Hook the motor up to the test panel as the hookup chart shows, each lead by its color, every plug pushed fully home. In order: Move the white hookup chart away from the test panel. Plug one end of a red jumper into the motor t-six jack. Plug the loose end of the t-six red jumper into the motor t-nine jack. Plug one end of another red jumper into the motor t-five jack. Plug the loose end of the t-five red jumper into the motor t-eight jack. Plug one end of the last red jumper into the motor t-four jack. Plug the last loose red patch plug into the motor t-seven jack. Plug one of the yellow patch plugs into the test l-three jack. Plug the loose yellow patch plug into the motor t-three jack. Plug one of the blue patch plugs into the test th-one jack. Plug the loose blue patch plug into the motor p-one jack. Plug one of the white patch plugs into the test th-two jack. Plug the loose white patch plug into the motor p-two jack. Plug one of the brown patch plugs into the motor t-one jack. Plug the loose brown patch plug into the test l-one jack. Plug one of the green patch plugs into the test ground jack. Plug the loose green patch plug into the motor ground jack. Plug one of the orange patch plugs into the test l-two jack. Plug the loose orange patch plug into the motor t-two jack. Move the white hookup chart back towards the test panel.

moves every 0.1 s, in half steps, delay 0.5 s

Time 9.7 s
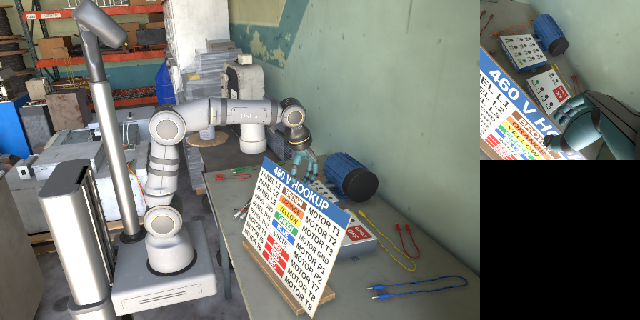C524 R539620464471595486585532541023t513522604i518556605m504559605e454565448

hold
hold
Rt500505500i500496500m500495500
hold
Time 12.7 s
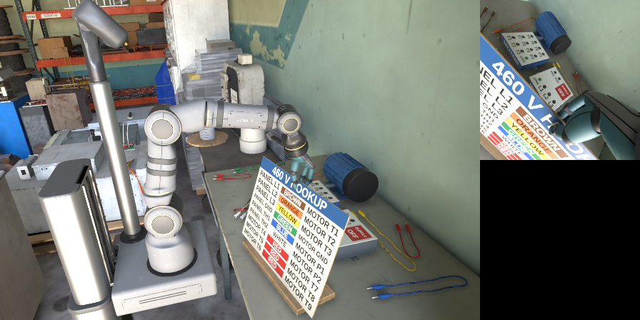C524 R535621462471595486585532541000t513535604i518545606m503545605e450565448

R485440489498504500500
R485432485498506500500
R481442477500512500500
R474460465500518500500
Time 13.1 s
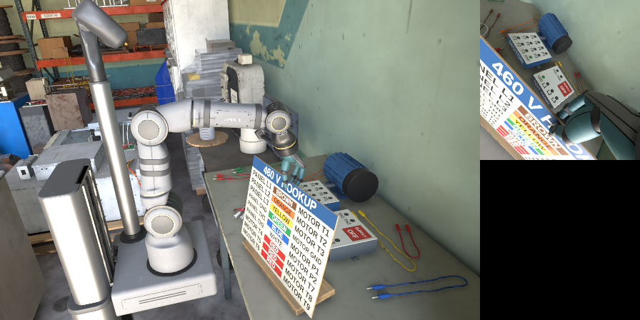C524 R528619459471595486585532541000t513534604i518545606m503545605e443564447

R467478452500526502500
R463488440500534502500
R458492428500542502500
R455494418500548502500
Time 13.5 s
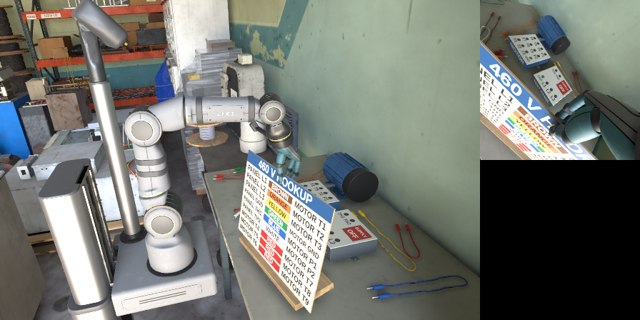C524 R525611457471595487587532539000t513534604i518544605m503545605e440564446

R457494410498552500500
R463494406498556500500
R471494404498558502500
R479494405500560502500
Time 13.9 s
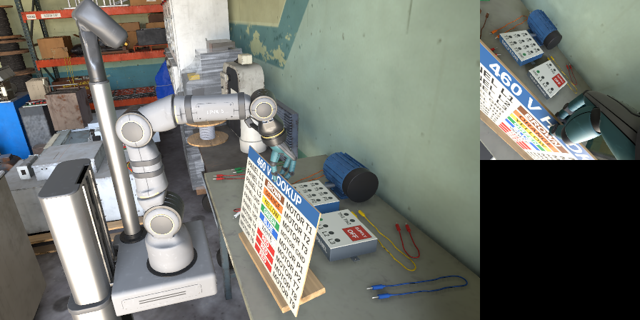C524 R520609449469595492591532525000t513534604i518544605m503545605e434565446

R487496405500560502500
R493496408500560500500
R499496410498560500500
R503494412498560500500
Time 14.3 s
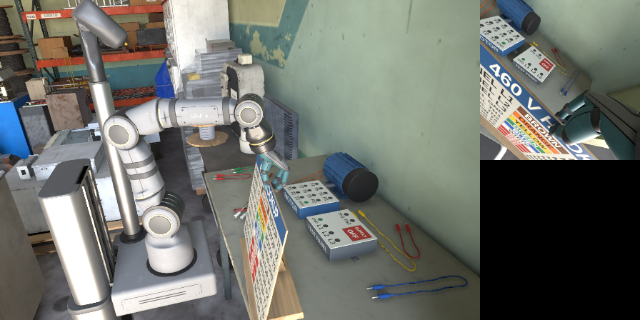C524 R514608436468595501595532499000t512534604i518544605m503545605e428566447

R509494413498560502500
R515494413500560502500
R521494415500560502500
R529494418500560500500
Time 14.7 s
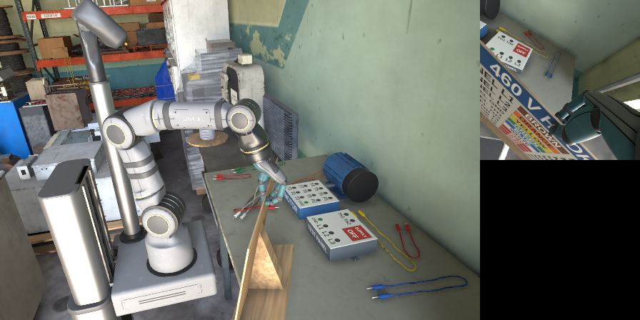C524 R512609422470595511590532469000t512534604i518544605m503545605e428566448

R536494420498560500500
R542496422498560500500
R550496425500558500500
R558496431500556500500
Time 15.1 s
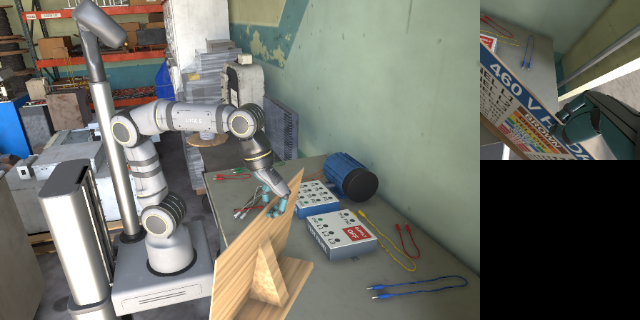C524 R514608409474594520575533443000t513534604i518544605m503545605e435565447

R561496438500552500500
R559496447500546500500
R554496457500538500500
R548494465500532500500
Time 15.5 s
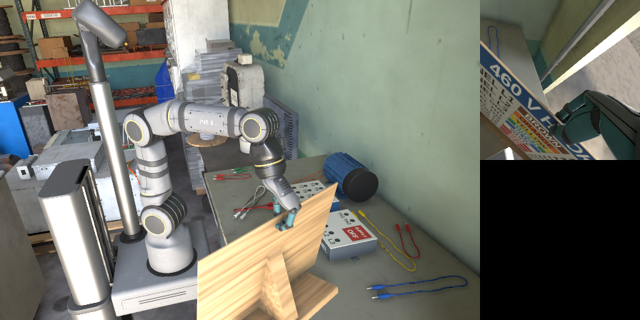C524 R519608398481594527554533423000t513534604i518544605m503545605e445565444

R541494474498524500500
R531498482498518500500
R520514491
R510532495
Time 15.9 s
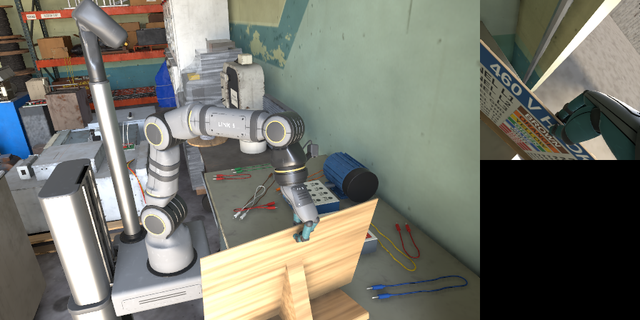C524 R529608389488594531533533412000t513534604i518544605m503545605e458567439

R504548498
R502552494
R505544482
R508534469
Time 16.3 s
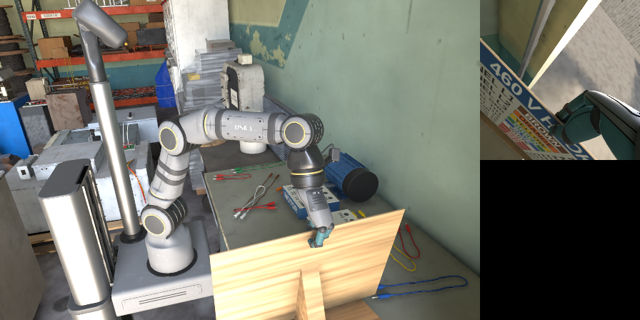C524 R534609386492595531523532408000t513534604i518544605m503545605e465569437

R512522455
R511516449
R513512447
R511510451
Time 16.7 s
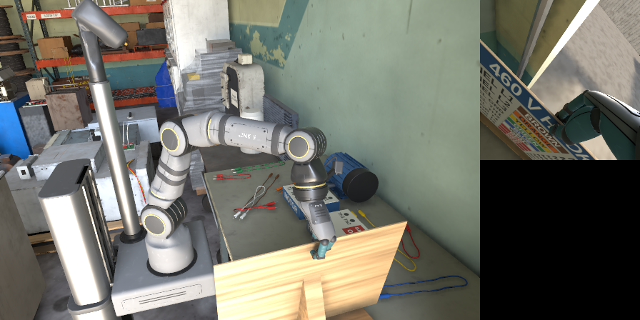C524 R535617385492595531522532408000t512534604i518544605m503545605e465569437

R508508463
hold
hold
hold
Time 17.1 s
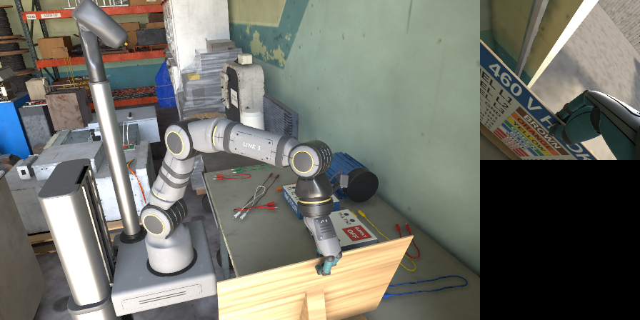C524 R537621378492595531522532408000t512534604i518544605m503545605e469572434

hold
Rm501487492
hold
R498494500
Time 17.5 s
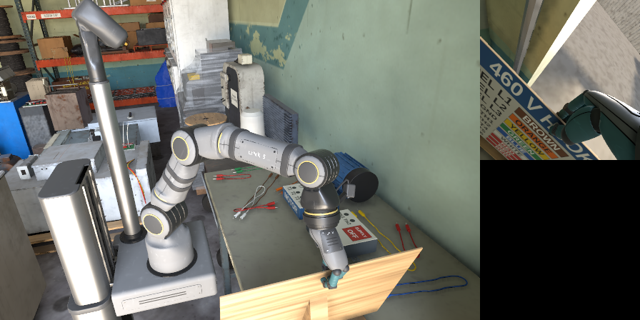C524 R538622373492595531522532408000t512534604i518544605m503545605e472574431

R498494502
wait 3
R498498500t504527485i498480489m500490494
Rt501510496i499493497m500496498
Rt500499500i500501500m500501500
Rt500499500i500501500
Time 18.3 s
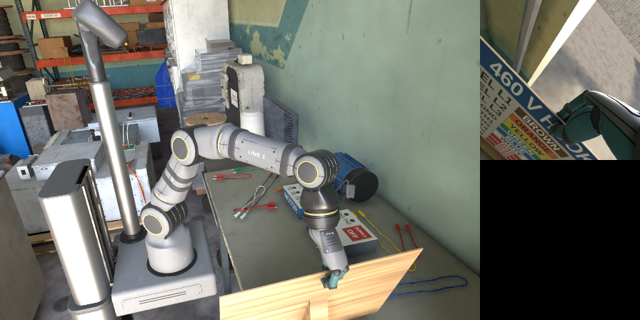C524 R537622373492595531522532408000t512534604i518544605m504545605e472573432

Rt500498500i500501500m500502500
Rt500498500i500501500m501502500
Rt500494500i500505499m501505499
Rt500489500i500512498m501511499
Rt500485500i500518497m500517499
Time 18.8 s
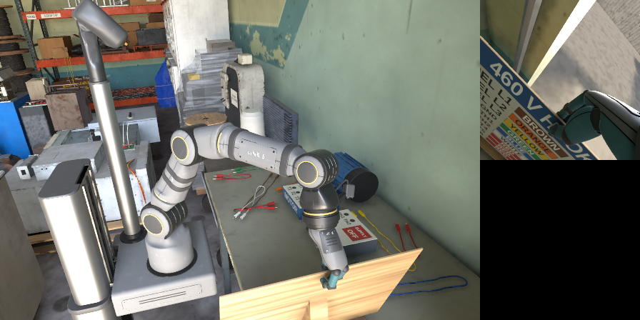C524 R537622373492595531522532408001t513533604i517546606m503547605e471573432

Rt500487500i500514499m499512500
Ri500506501m499506501
hold
Rm500499500
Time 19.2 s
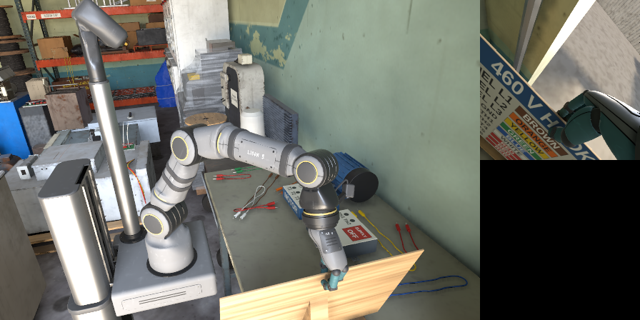C524 R537622373492595531522532408009t513529604i518550606m504551605e471573432

Rm500499500
R502498500
R502492498
R502482494
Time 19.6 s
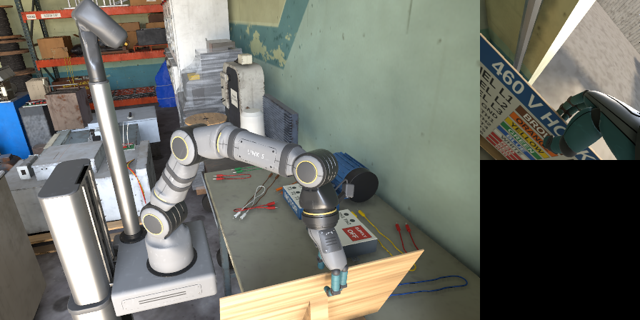C524 R537622373492595531522532408036t512516604i518565605m503565605e471573432

R503464488
R505446484
R507430480
R507424482
R502428494
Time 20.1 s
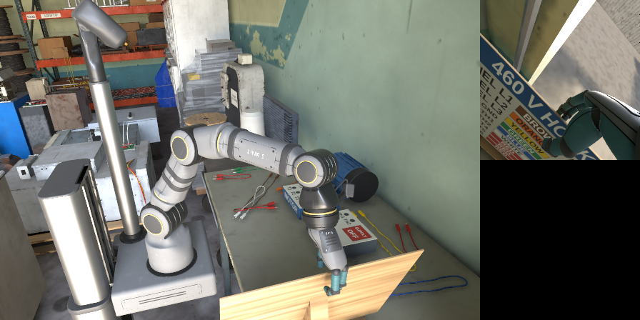C524 R537621373492595531522532408036t512515604i518564605m503564605e472573431

R497436512
R486448537
R475452555
R460448564
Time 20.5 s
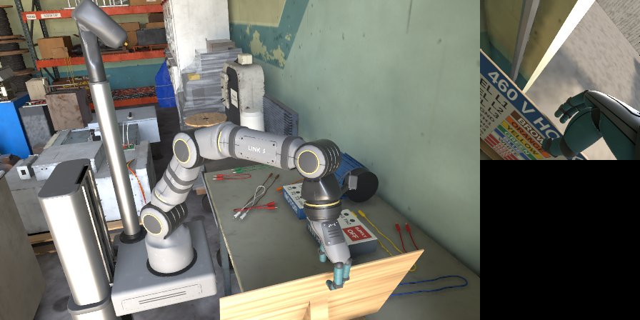C524 R538614371492595531522532408036t512515604i518564605m503564605e474576428

R447440563
R441432557502500500500
R441430547
R450440537
